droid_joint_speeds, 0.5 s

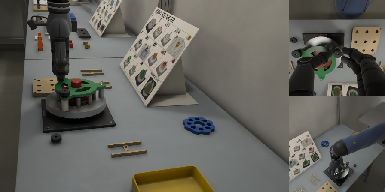R joints -1 130 18 136 -67 37 82, 469 -410 118, 0 0 -100, 36 93 0, 27, tips 0 -25 177, 15 24 178, -15 24 178. Torso joints 410. Base. Camera 141 -1259 450, 56 72 -41, 81 -58 8

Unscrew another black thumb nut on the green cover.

[-0.02, -0.04, 0.06, 0.01, -0.05, -0.01, 1.83, 0.82, 0.000, 0.000, 0.000, 0.000, 0.000, 0.000, 0.000, 0.000, 0.000, 0.001, 0.000, 0.000, 0.000]
